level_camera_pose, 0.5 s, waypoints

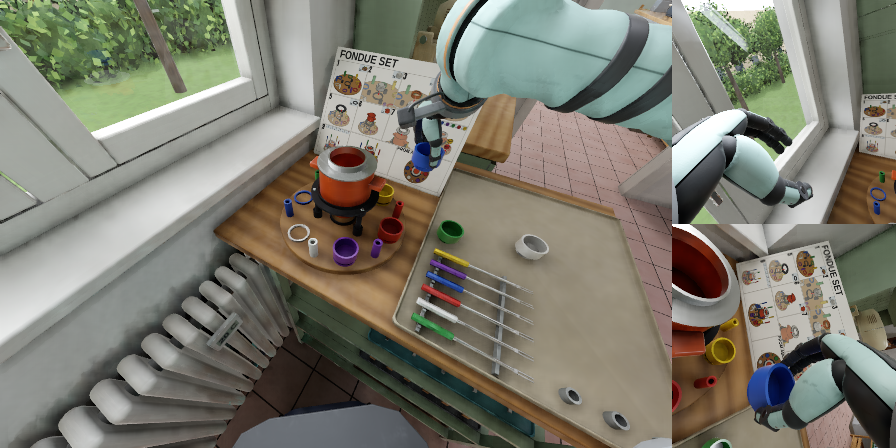R 169 217 358, 26 97 1, -7 0 100, 45, tips 13 10 105, 17 67 105, 3 68 105. L -254 -62 171, 38 84 40, 42 23 -88, 45, tips 12 -10 104, 20 -67 105, 6 -68 105. Base. Head -6 36. Camera 424, 2 76 65, 100 -3 0
R542554339526597501493500600045t500500500i500500500m500500500 L436485293538584540542523412045t500500500i500500500m500500500 B500500500 E500500

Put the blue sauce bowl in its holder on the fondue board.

R500547352526597498508500600030t501519497i499487498m500493499
